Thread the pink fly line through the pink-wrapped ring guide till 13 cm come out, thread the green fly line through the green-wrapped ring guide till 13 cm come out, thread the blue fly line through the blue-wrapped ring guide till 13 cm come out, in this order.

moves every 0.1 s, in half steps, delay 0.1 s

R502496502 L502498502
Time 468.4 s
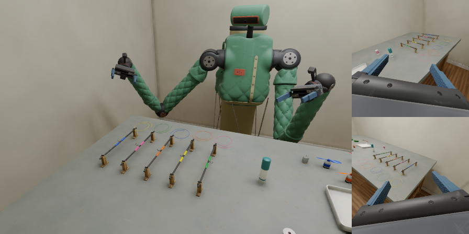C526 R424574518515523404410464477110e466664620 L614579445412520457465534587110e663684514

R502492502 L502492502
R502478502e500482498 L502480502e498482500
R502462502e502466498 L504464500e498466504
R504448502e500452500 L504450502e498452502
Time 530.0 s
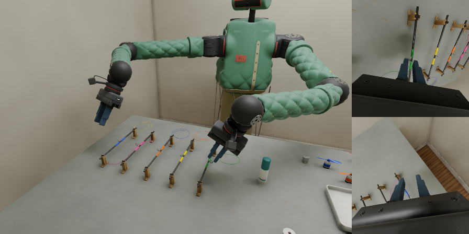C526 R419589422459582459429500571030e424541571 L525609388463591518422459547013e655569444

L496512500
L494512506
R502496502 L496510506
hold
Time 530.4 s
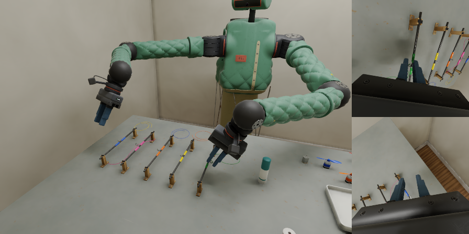C526 R419589422459582459429500571030e424541571 L524612387458590514421456544013e657572445

L502500502
hold
L502496502
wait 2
L502496502500498500497
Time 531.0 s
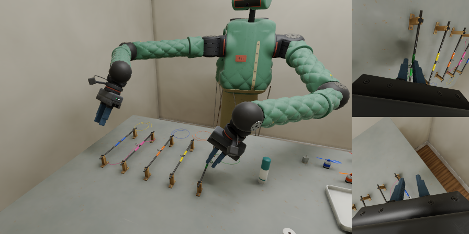C526 R419589422459582459429500571030e424541571 L524614387458590514421456544013e656573445

L502496502500498500496
hold
L502498502500500502497
Le480498502
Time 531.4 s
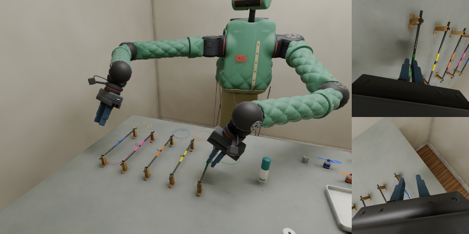C526 R419589422459582459429500571030e424541571 L524614387458590513421456543008e656573445

L502498502500500500497
L502494502
hold
hold
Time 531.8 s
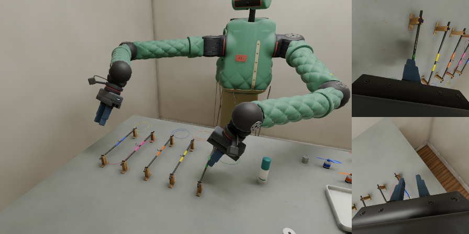C526 R419589422459582459429500571030e424541571 L524614387458590513421456543000e657572445

L502494500
L502494496498500500500
L502492492496500500500
L500492490496498500500
L500490486494496500500
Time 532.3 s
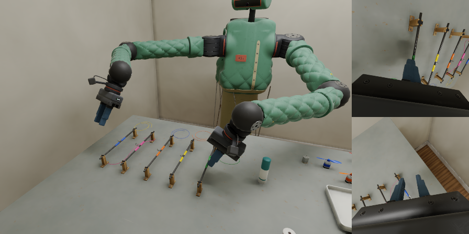C526 R419589422459582459429500571030e424541571 L523613386458590512421457543000e656572444

L500492482492496500500
L500492478488494500500
L499494474486492498500
L501494470484490496500
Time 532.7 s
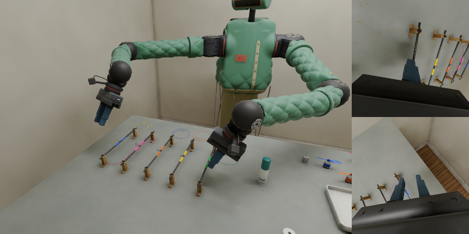C526 R419589422459582459429500571030e424541571 L523612382457590506420459543000e656570444

L499496466482490496500
L499496466480490496500
L499498466480490496500
L499504466480490496500
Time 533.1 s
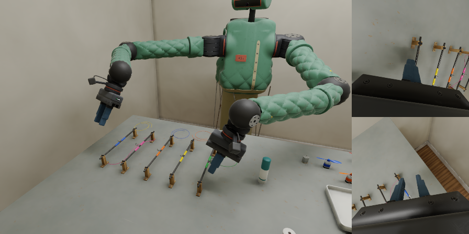C526 R419589422459582459429500571030e424541571 L522612375460591492416467542000e654567444

L497508462478490496500
L495508460476490496500e464492505
L495508460476490496500
L495510458474490497500
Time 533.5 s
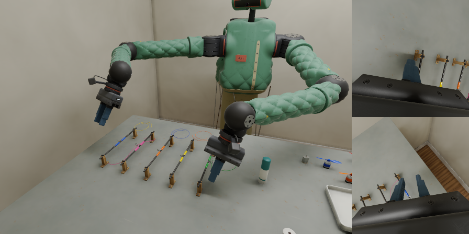C526 R419589422459582459429500571030e424541571 L521614367464590475412476540000e652565444

L493512458476492496500
L493512460476492494500
L495510464478492494500
L497506474482494496500
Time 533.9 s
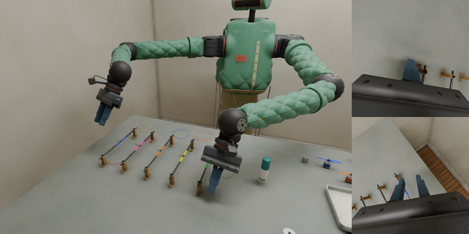C526 R419589422459582459429500571030e424541571 L520617357469585458409486538000e647564444

L500502484488496498500
L502498492
L502496500
hold
